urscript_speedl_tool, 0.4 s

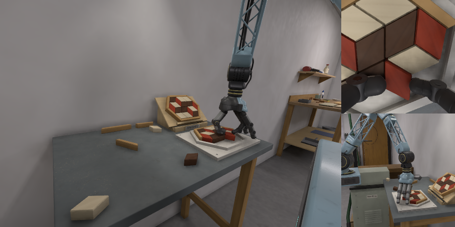R 288 250 688, 0 100 1, 99 -1 11, 30, tips 0 -28 158, 30 107 170, 0 25 161, -30 107 170. Base. Camera 295, 2 24 97, 100 -7 0

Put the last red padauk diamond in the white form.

speedl(in_tool([0.000, 0.000, 0.000, 0.00, 0.00, 0.00]), a=5)
rq_move(196)
set_thumb([0.000, -0.013, 0.001])
set_index([0.000, 0.008, -0.006])
set_middle([0.000, 0.013, 0.002])
set_ring([0.000, 0.008, -0.007])
set_base([0.000, 0.000, 0.000])
